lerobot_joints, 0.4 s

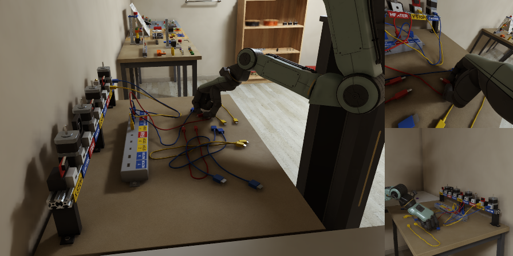R joints 66 -29 130 14 -63 10, 281 -249 -1, 32 11 -94, 31 -95 -1, 0, tips 22 43 129, 24 71 131, 8 53 89, -13 48 80. Torso joints 642. Base. Camera 678 674 434, -32 -84 -43, -93 36 -1
{"j1.pos": 66.4, "j2.pos": -28.8, "j3.pos": 129.8, "j4.pos": 14.0, "j5.pos": -62.5, "j6.pos": 9.9, "grip.pos": 0, "thumb_x.pos": 22.5, "thumb_y.pos": 43.3, "thumb_z.pos": 129.1, "index_x.pos": 24.4, "index_y.pos": 71.1, "index_z.pos": 131.1, "middle_x.pos": 7.7, "middle_y.pos": 52.5, "middle_z.pos": 89.4, "ring_x.pos": -13.2, "ring_y.pos": 48.3, "ring_z.pos": 80.0, "t1.pos": 641.6, "forward.pos": 0.0, "left.pos": 0.0, "turn_left.pos": 0.0}

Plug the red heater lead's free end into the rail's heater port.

{"j1.pos": 66.4, "j2.pos": -28.7, "j3.pos": 129.6, "j4.pos": 14.0, "j5.pos": -62.4, "j6.pos": 9.8, "grip.pos": 0, "thumb_x.pos": 25.5, "thumb_y.pos": 61.1, "thumb_z.pos": 117.2, "index_x.pos": 28.4, "index_y.pos": 51.8, "index_z.pos": 119.3, "middle_x.pos": 7.7, "middle_y.pos": 52.5, "middle_z.pos": 85.4, "ring_x.pos": -13.2, "ring_y.pos": 48.3, "ring_z.pos": 76.0, "t1.pos": 641.6, "forward.pos": 0.0, "left.pos": 0.0, "turn_left.pos": 0.0}
